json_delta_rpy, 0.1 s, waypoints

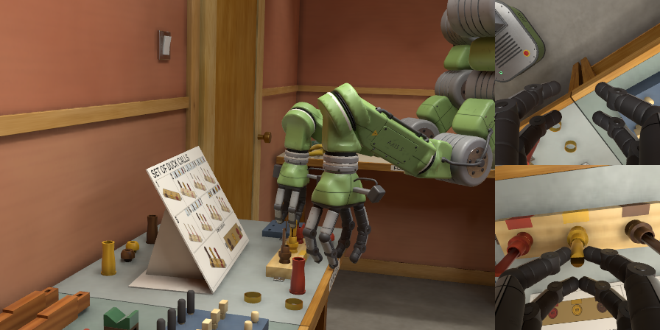R 494 1 926, 10 -2 -100, 9 100 -1, 10, tips 19 -13 146, 18 13 146, -18 8 144, -18 -6 144. L 321 440 982, 0 0 -100, 57 82 0, 36, tips 18 26 146, 18 -26 147, -18 -26 147, -18 26 147. Base. Camera 205 1490 1301, 26 -95 -15, -96 -26 3

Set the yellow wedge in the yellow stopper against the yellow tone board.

{"right": {"position": {"x": 2.6, "y": 0.0, "z": -4.8}, "rotation": {"roll": 0.4, "pitch": 2.4, "yaw": -0.1}, "grip": 0.00, "thumb": {"thumb_x": 0.0, "thumb_y": 5.7, "thumb_z": -2.0}, "index": {"index_x": 0.0, "index_y": -8.4, "index_z": -2.9}, "middle": {"middle_x": 0.0, "middle_y": -1.6, "middle_z": -0.9}, "ring": {"ring_x": 0.0, "ring_y": 2.7, "ring_z": -1.0}}, "left": {"position": {"x": -0.1, "y": 0.1, "z": 0.0}, "rotation": {"roll": 0.1, "pitch": -0.3, "yaw": 0.0}, "grip": 0.28, "thumb": {"thumb_x": 0.0, "thumb_y": -0.1, "thumb_z": 0.0}, "index": {"index_x": 0.0, "index_y": -0.8, "index_z": -0.8}, "middle": {"middle_x": 0.0, "middle_y": 1.3, "middle_z": -0.6}, "ring": {"ring_x": 0.0, "ring_y": 0.3, "ring_z": 0.1}}, "base": {"forward": -0.1, "left": -0.1, "turn_left": 0.0}}
